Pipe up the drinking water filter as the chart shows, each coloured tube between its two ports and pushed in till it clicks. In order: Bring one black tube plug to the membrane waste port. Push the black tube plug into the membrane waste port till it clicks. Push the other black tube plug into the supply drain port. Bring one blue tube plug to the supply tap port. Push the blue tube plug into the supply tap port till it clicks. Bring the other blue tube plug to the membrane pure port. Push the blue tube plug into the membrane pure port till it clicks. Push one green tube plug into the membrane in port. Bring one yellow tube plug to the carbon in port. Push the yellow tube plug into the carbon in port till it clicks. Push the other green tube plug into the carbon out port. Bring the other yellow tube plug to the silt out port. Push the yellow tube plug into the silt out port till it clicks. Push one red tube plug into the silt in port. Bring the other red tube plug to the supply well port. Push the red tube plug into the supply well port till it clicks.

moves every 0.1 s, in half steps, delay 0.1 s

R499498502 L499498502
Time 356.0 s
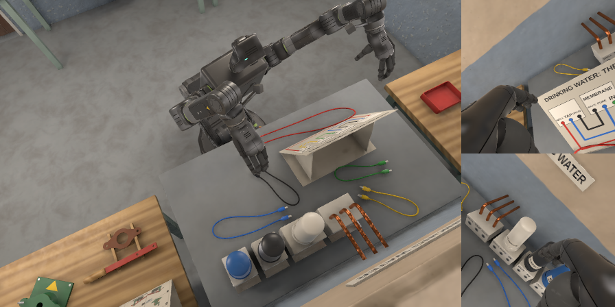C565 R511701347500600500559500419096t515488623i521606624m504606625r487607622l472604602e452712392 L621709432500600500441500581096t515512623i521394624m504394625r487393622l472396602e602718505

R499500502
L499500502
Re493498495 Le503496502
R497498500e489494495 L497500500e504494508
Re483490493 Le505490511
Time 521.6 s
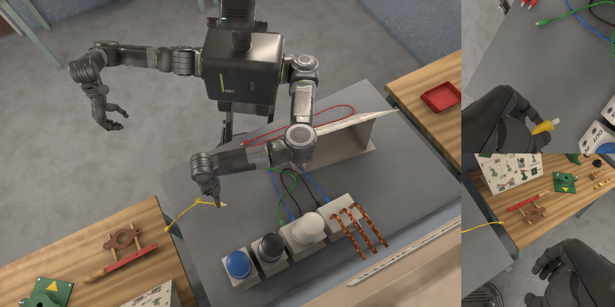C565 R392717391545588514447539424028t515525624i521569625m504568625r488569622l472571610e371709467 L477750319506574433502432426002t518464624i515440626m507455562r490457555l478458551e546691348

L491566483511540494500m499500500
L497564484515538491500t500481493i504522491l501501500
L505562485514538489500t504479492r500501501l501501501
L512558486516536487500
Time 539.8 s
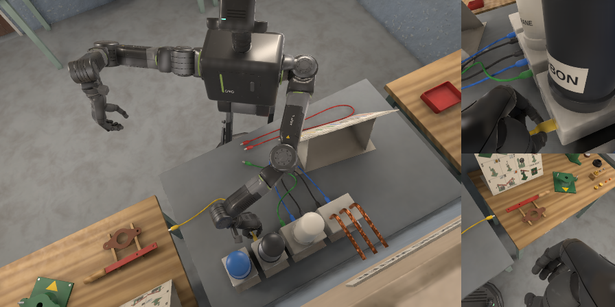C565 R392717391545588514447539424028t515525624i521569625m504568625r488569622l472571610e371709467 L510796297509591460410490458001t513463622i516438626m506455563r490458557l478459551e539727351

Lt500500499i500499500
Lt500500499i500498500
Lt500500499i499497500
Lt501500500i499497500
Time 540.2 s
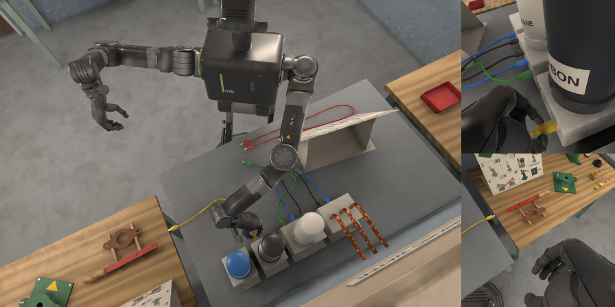C565 R392717391545588514447539424028t515525624i521569625m504568625r488569622l472571610e371709467 L510796297509591460410490458006t513467622i516437626m506455563r490458557l478459551e539727351

Lt501506501i500494500m500500502r500500502l500501502
Lt502508502i500496500m500500504r500501504l500501504
Lt502508502m500501504r500501503l500501503
Lt501504501m500502508r500501506l501502503
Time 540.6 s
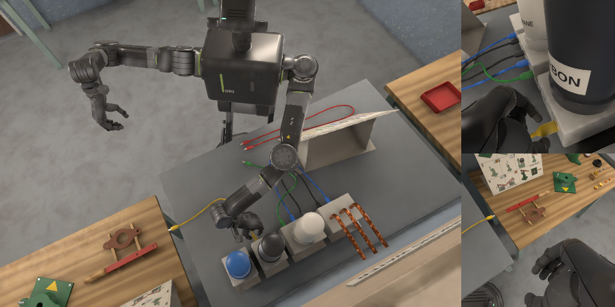C565 R392717391545588514447539424028t515525624i521569625m504568625r488569622l472571610e371709467 L510796297509591461410491458014t514473624i516431626m506455566r490459559l478460554e539727351

L502492502t500501500m500501507l501502503
L501474504r500501505
L501454506r500500502l501500502
L504440511498500502500m500500501
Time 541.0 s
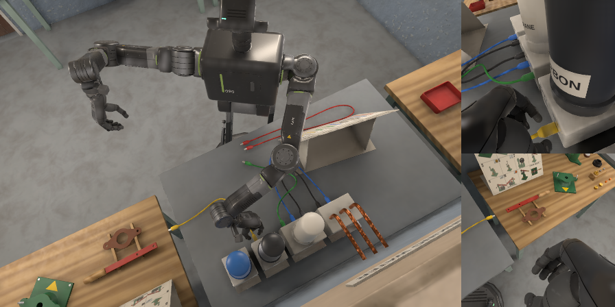C565 R392717391545588514447539424028t515525624i521569625m504568625r488569622l472571610e371709467 L510793298509591460410491458016t515475624i516431626m507457573r490460565l479462558e540726351

L513438516497504505500r500500501
L533442514494508509500l500499501e580456480
L551446513491512516500e607454483
L564440519489514516500e618432489
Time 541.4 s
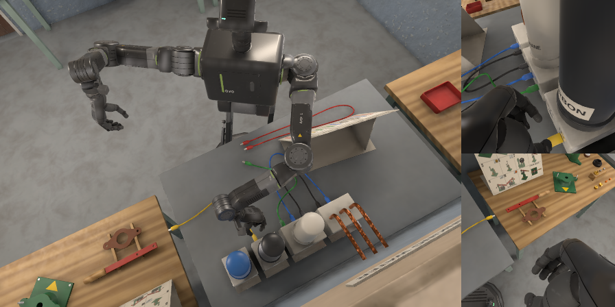C565 R392717391546588514447539424028t515525624i521569625m504568625r488569622l472571610e371709467 L513782300504590457409486461016t515475624i516431626m507457574r490460566l479461559e550720347

L570434530489516516500e620416499
L574424540490516512500e616418510
L577420547492516510500
L578416549491514506500e607434532
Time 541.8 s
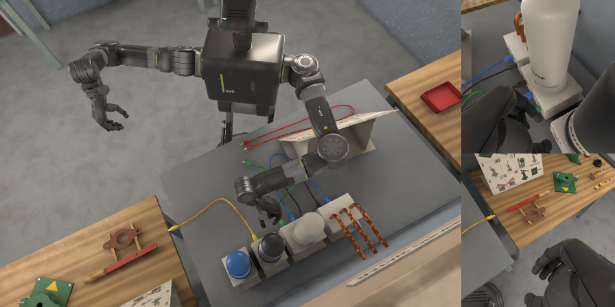C565 R393717391545588514447539424028t515525624i521569625m504568625r488569622l472571610e371709467 L526769305490586451407474473016t515475624i516431626m507457574r490460566l479461559e574706347

L580416551491514506500e605430542
L579416553492514503500e598438550
L579418553494514503500e602454559
L578416551494514503500
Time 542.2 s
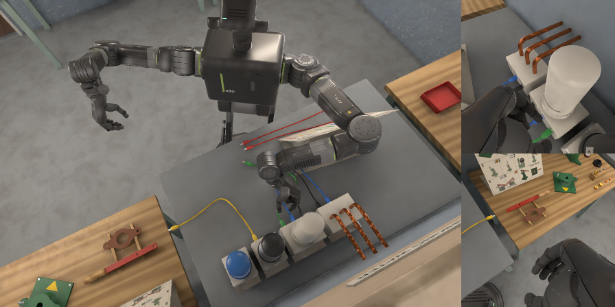C565 R392717391545588514447539424028t515525624i521569625m504568625r488569622l472571610e371709467 L541753315482583447406469484016t515475624i516431626m507457574r490460566l479461559e595693354

L580416549495516505500
L582416548495516505500
L585418546495518505500
L587420545495518507500
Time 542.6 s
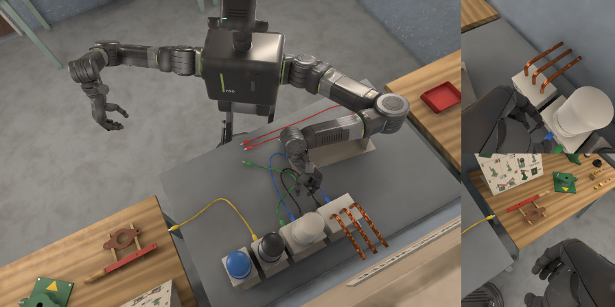C565 R392717391545588514447539424028t515525624i521569625m504568625r488569622l472571610e371709467 L556737325473580446406465495016t515475624i516431626m507457574r490460566l479461559e615688369

L589424543497520507500
L591428543497520507500
L593436542497522509500
L593446544497522509500
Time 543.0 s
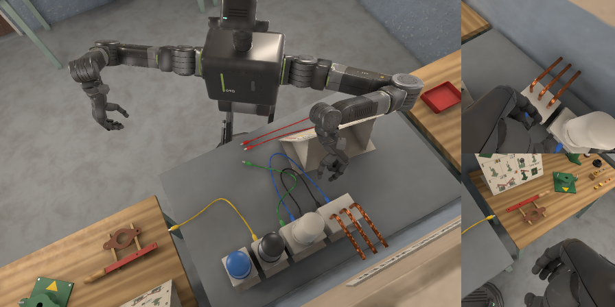C565 R393717392545588514447539424028t515525624i521569625m504568625r488569622l472571610e371709467 L573722333462577448408461509016t515475624i516431626m507457574r490460566l479461559e632693391

L594460548497522509500
L593476555497522507500
L585492558497520507500
L566506553497516507500
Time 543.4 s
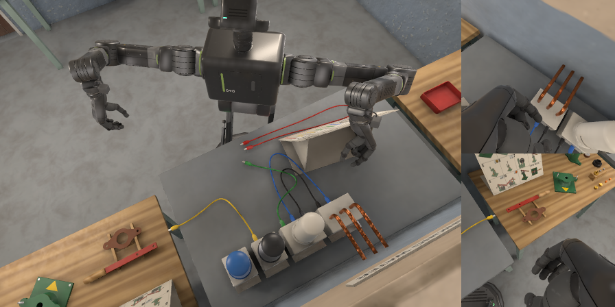C565 R393717392545588514447539424028t515525624i521569625m504568625r488569622l472571610e371709467 L590715344450573453413456523016t515475624i516431626m507457574r490460566l479461559e641706414

L544512539499512504500
L520508519
L507502503500502500500
hold
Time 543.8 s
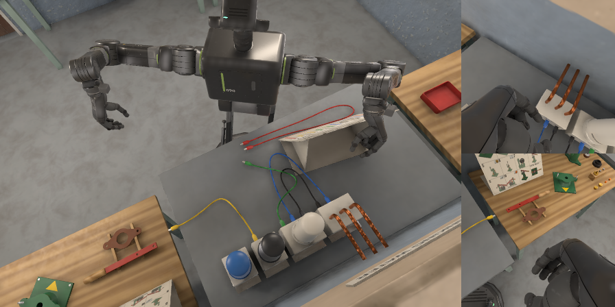C565 R393717392545588514447539424028t515525624i521569625m504568625r488569622l472571610e371709467 L598716351445571456416454529016t515475624i516431626m507457574r490460566l479461559e641717429

hold
hold
hold
hold
